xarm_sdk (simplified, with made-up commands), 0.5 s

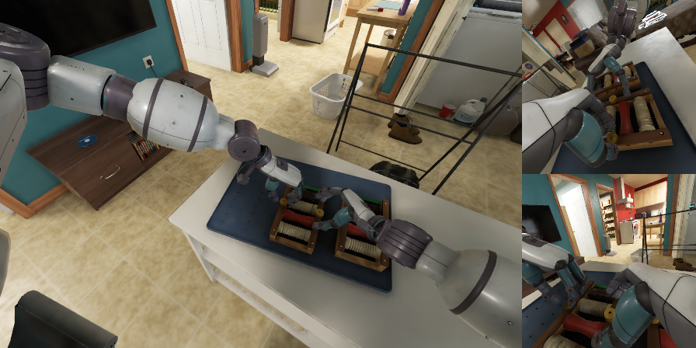R 587 -14 857, -1 68 -74, 99 11 9, 82, tips 25 7 154, 33 110 155, 10 110 154. L 583 111 871, 0 0 -100, -35 93 0, 26, tips 21 -35 153, 33 -81 155, 9 -81 155. Camera 169 28 1473, 61 23 -76, 36 -93 0
right.set_servo_cartesian([587.2, -14.2, 857.3, 173.4, -42.3, 100.6])
right.set_gripper_position(586)
right.move_thumb(24.9, 7.3, 153.6)
right.move_index(33.4, 109.6, 154.8)
right.move_middle(9.9, 110.0, 153.9)
left.set_servo_cartesian([583.1, 111.0, 870.9, 180.0, -0.2, -159.2])
left.set_gripper_position(183)
left.move_thumb(21.1, -35.1, 153.1)
left.move_index(33.3, -81.4, 154.7)
left.move_middle(8.9, -80.8, 154.7)

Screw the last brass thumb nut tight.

right.set_servo_cartesian([587.1, -14.3, 852.5, 173.6, -42.0, 100.4])
right.move_thumb(21.0, 7.4, 153.4)
right.move_index(33.3, 109.1, 154.8)
right.move_middle(8.9, 109.0, 154.4)
left.set_servo_cartesian([583.5, 110.2, 860.2, 180.5, 0.0, -142.0])
left.set_gripper_position(182)
left.move_thumb(20.9, -35.2, 153.1)
left.move_middle(8.9, -80.2, 154.6)
